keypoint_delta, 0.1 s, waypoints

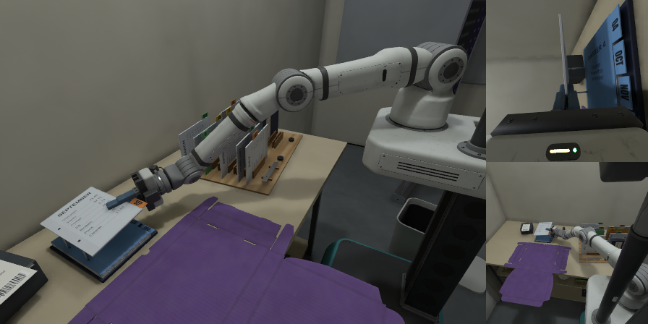R -354 433 519, -80 12 -59, 6 99 12, 3. Base. Camera 535, -1 51 86, 100 3 0

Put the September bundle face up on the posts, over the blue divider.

R499509500500507500500498499 B501500500
